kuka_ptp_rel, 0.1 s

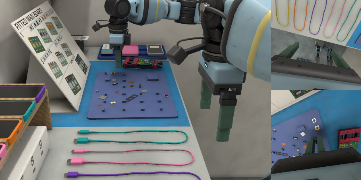R joints 121 48 -81 81 87 -98 40, 594 -341 53, 0 -1 -100, -14 -99 1, 10. L joints 137 54 -83 124 109 -101 72, 404 226 141, 0 0 -100, 0 -100 0, 110. Torso joints 338. Base. Camera 572 722 426, -3 -91 -41, -100 4 0

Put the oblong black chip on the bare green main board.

R: PTP_REL {A1 -0.66, A2 4.44, A3 0.78, A4 3.67, A5 0.21, A6 0.12, A7 0.66}
R: GRIP(7.6)
